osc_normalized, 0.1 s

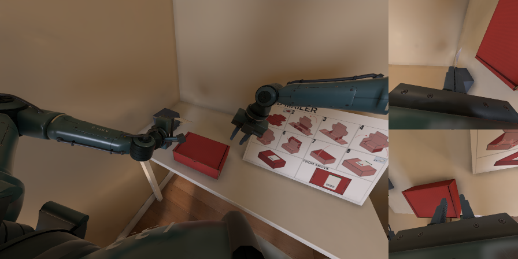R 517 -43 142, 4 24 -97, -20 -95 -24, 30. L 506 210 178, 95 -9 -29, -28 7 -96, 1. Base. Camera 111 23 512, 73 21 -65, 27 -96 0

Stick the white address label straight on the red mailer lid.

[0.000, 0.000, 0.000, 0.000, 0.000, 0.000, 0.46, -0.050, -0.122, -0.026, -0.009, 0.008, 0.012, 0.90, 0.000, 0.000, 0.000]
